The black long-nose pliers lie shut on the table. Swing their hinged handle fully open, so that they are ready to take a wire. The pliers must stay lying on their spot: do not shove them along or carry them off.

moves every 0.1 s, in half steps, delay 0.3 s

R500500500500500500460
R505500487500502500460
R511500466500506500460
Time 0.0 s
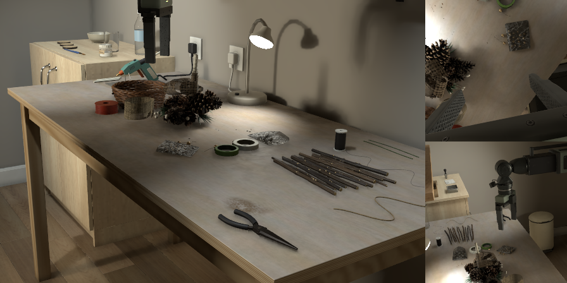C518 R469559598500600500479500402110e448492584

R521500437500510500500
R530500413500514500460
R536500398500516500460
R537500396500516500460
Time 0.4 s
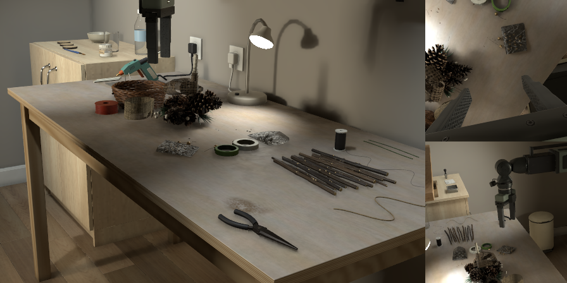C518 R471559591500600501475500403070e449492578

R535500395498516499460
R536500394498518499470
R536500394498518499500
R537500396498516499500
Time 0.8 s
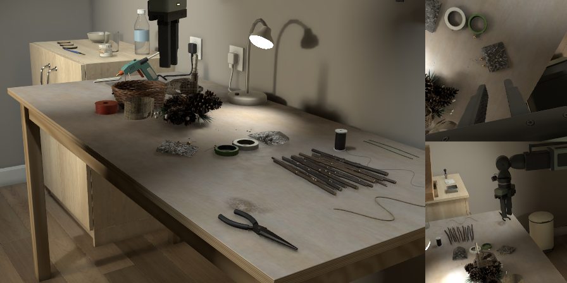C518 R479559569500600501464501407000e456492559

R537500396498516499500
R537500396498516499500
R536500398498516499500
R535500395498518499500
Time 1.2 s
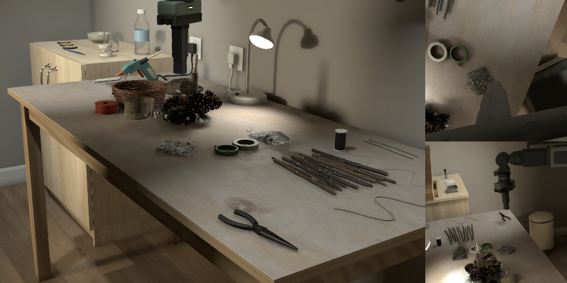C518 R487559546500600501452501412000e463492540

R535500395498518499500
R536500398498516499500
R537500396498516499500
R537500394500516500500
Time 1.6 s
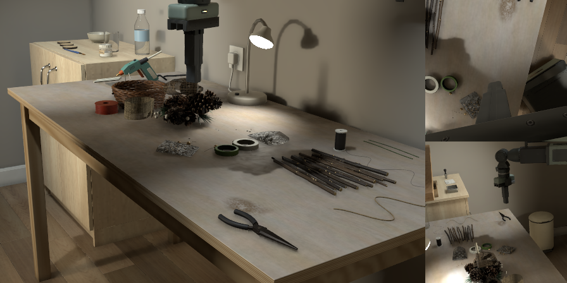C518 R495559524500600501441501419000e470492522

R535500395500516500500
R534500397498516499500
R536500398498518499500
R537500396498518499500
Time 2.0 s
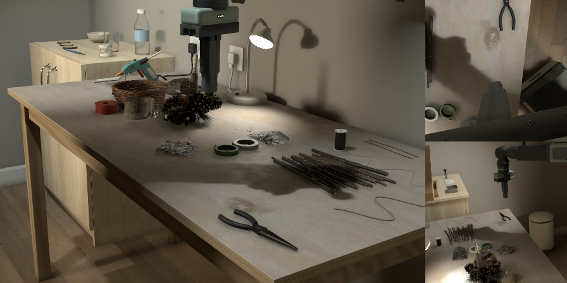C518 R503559502500600501432501427000e478492502

R532500409498514499500
R523500432498510499500
R514500458498506499500
hold
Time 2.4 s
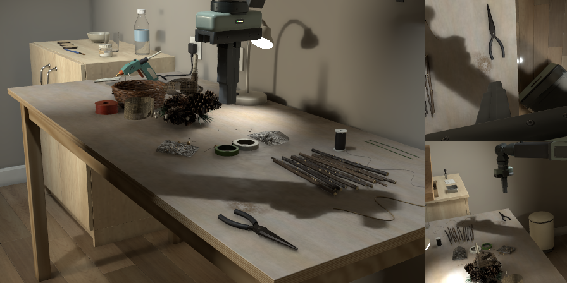C518 R511559480500600501424501435000e486492484

R501500498
hold
hold
R500504500
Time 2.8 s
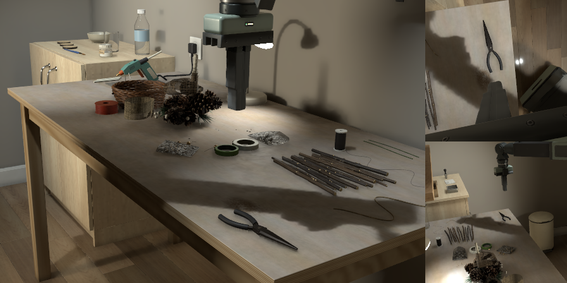C518 R513559475500600500422501437000e488492480

R500512500e502512501
R500526500e502526501
R500538500e502538501
R500548500e502544501
R500558500e502544501
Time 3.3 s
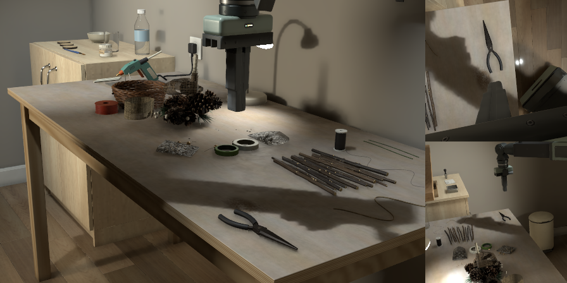C518 R513560475500600500422501437000e488494480

R500558500e500546500
R500558500e500544500
R500556500e500544500
R500558500e500544500
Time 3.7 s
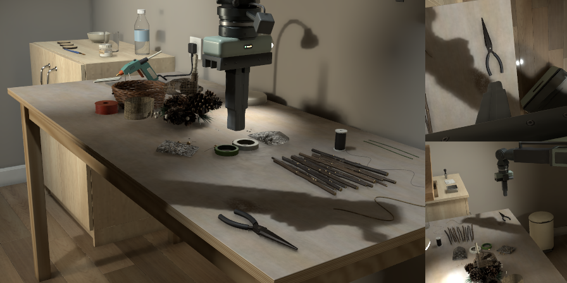C518 R513570475500600500422500437000e488504480

R500556500e500544500
R499558502e500544500
R499558502e500544500
R500558500e500544500
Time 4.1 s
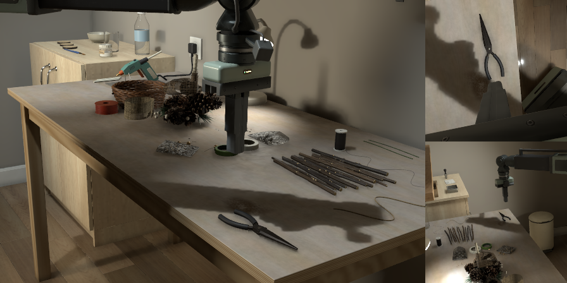C518 R513580475500600500422501437000e488514480

R500556500e503544499
R500556500e501544498
R500550500e501544498
R500540500e501540498
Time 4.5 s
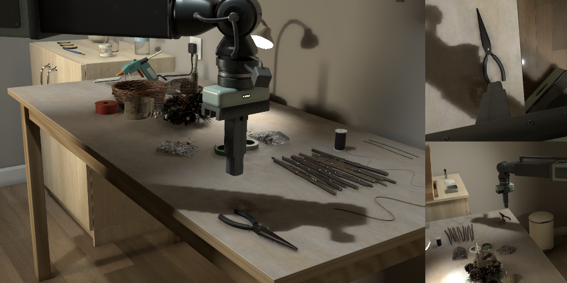C518 R513590475500600500422501437000e488524480

R500524500e500524500
hold
hold
R503498503
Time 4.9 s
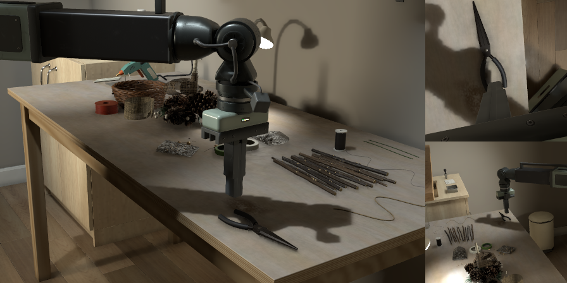C518 R513599475500600500422501437000e488532480

R505500504500498500500
R503500503
hold
hold
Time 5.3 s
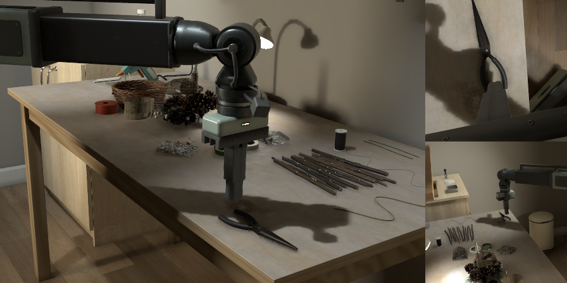C518 R513599476500600500422501437000e488532480

hold
R502504501
R500518500e503518499
R500534500e502534501
R500542500e503542499
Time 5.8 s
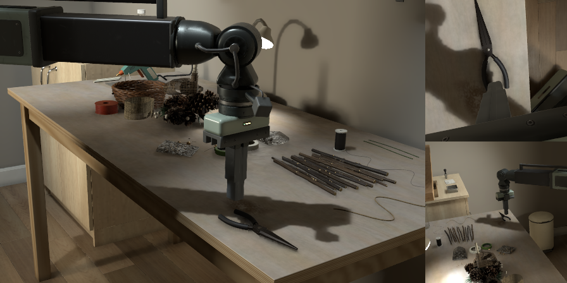C518 R513599476500600500423501437000e488532480

R500538500e503540499
R500526500e503526499
R500510500
hold
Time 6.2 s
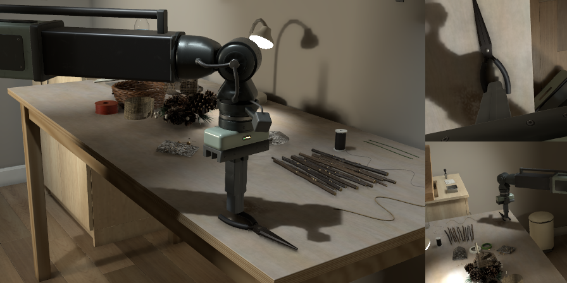C518 R513607476500600500423501437000e488540480

hold
hold
R510498502500516500536
R519498501500530500500
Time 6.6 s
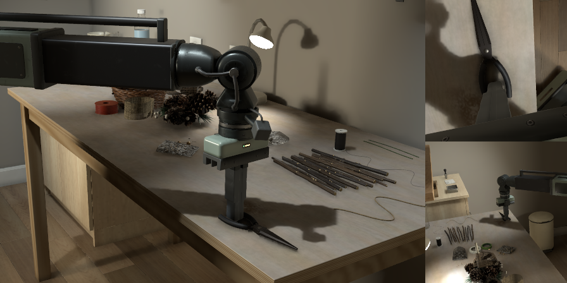C518 R513609476500600500423501437000e488542480

R522500500500536500500
R520500499500534500500
R513500499500522500500
hold
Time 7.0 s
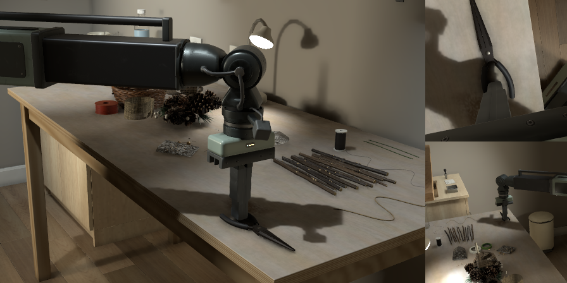C518 R516608476500600500413500452000e492541480

hold
R500500500500500500500
hold
hold
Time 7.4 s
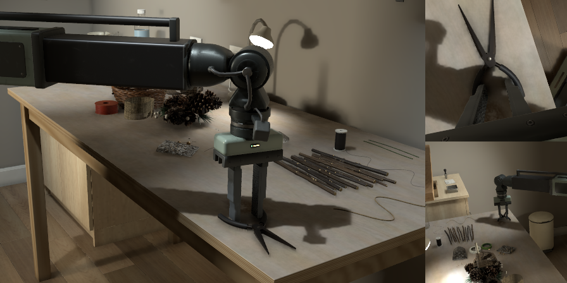C518 R518608476500600500408500461032e493541480

R500500500500500500490
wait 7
R498496499
R498486499e498486499
R500470500e500470500
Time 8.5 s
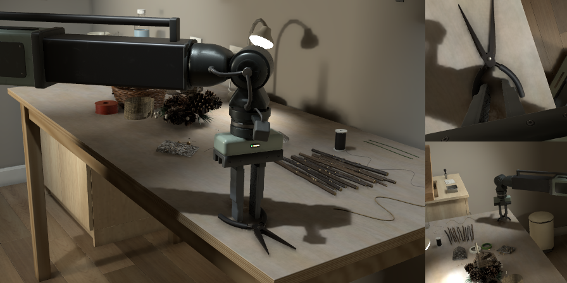C518 R518608476500600500408500461022e493541480

R500454500e500460500
R500442500e500454500
R500440500e500454500
R500442500e500456500
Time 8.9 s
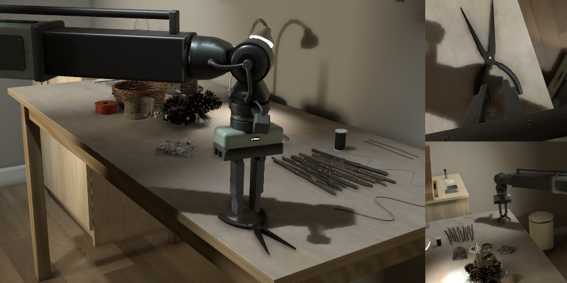C518 R518603476500600500408500461022e493536480

R500442500e500456500
R500442500e500456500
R500442500e500456500
R500450500e500456500
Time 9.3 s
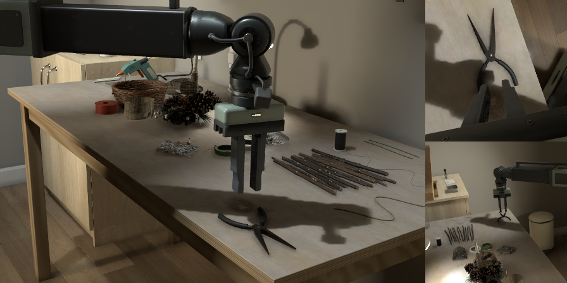C518 R518593476500600500408500461022e493526480

R500464500e500466500
hold
hold
hold
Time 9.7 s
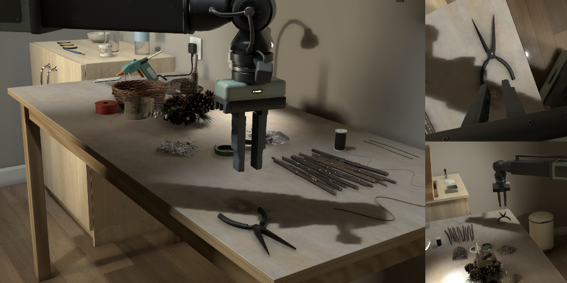C518 R518583476500600500408500461022e493516480

hold
R500500500500500500540
R500500500500500500540
R500500500500500500540
R500500500500500500540
R500500500500500500540
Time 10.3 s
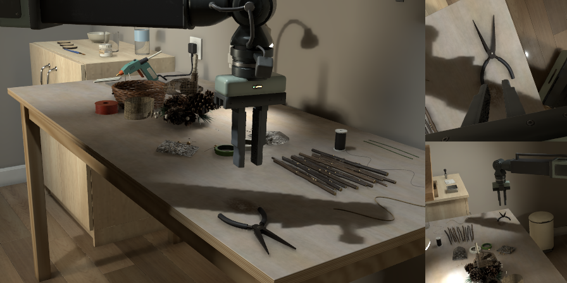C518 R518583476500600500408500461022e493516480

R500500500500500500540
R500500500500500500540
R500500500500500500540
R500500500500500500540
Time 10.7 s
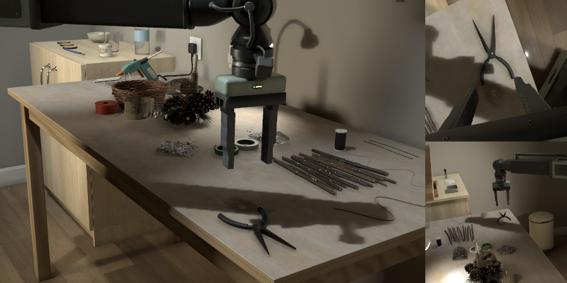C518 R518583476500600500408500461062e493516480

R500500500500500500512
hold
hold
hold
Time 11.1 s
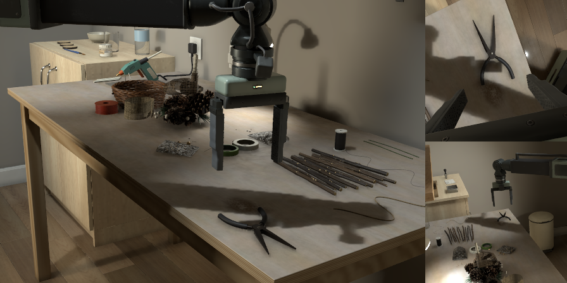C518 R518583476500600500408500461102e493516480

hold
hold
hold
hold
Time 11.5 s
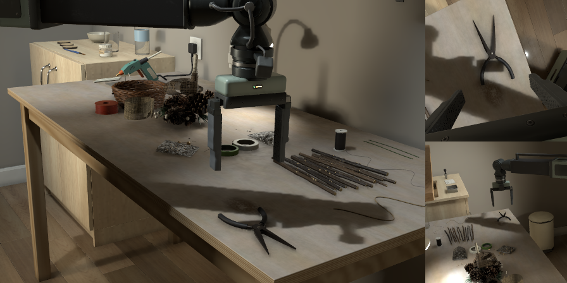C518 R518583476500600500408500461110e493516480

hold
hold
hold
hold
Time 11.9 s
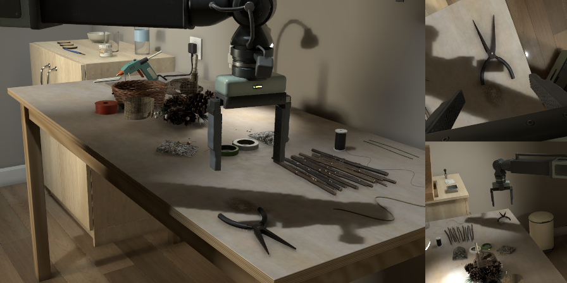C518 R518583476500600500408500461110e493516480

hold
hold
hold
hold
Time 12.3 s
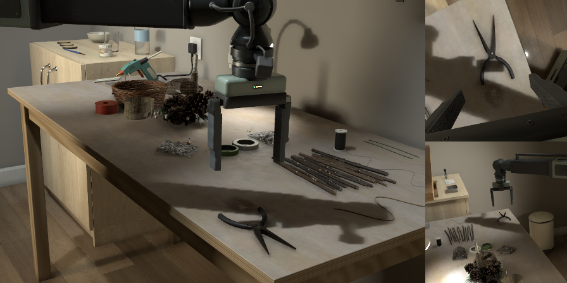C518 R518583476500600500408500461110e493516480

done
